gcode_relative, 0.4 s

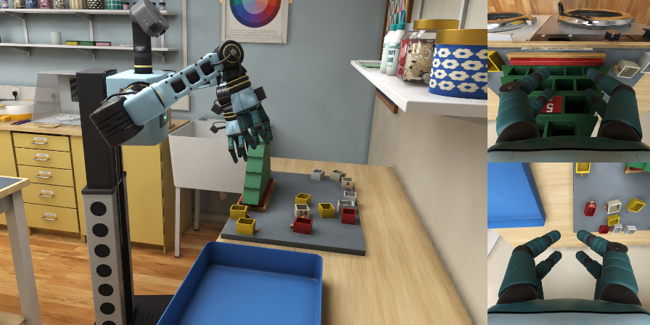R 424 -441 1180, 40 -12 -91, 30 95 0, 22, tips 18 -19 131, 19 20 131, -19 19 131, -19 -19 131. L 399 -73 1030, 25 -6 -97, 26 97 0, 50, tips 19 33 131, 19 -34 131, -19 -33 131, -19 34 131. Base. Camera 322 -1400 1417, 6 95 -30, 100 -5 2

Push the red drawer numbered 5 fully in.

T1 G91 G1 X0.0 Y0.0 Z0.0 A0.0 B0.0 C0.0 S22.5
T2 G91 G1 X-20.1 Y28.7 Z2.1 A0.5 B3.7 C7.6 S44.1
T2 M100 (thumb) 0.0 -1.5 -0.4
T2 M100 (index) 0.0 2.1 0.0
T2 M100 (middle) 0.0 1.6 -0.1
T2 M100 (ring) 0.0 -1.8 0.0
